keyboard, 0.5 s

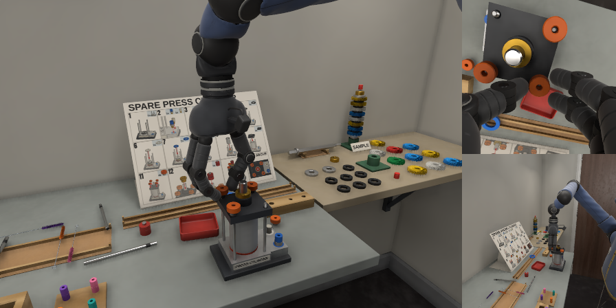R -25 273 531, 0 100 0, -86 0 -51, 23, tips 0 -24 176, 15 22 178, -15 22 178. Base. Camera 1234, -1 36 93, 100 2 0

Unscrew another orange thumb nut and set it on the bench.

> d2 f1 e13 x23 thumb 0 17 -7 index 0 -13 -5 middle 0 -13 -4
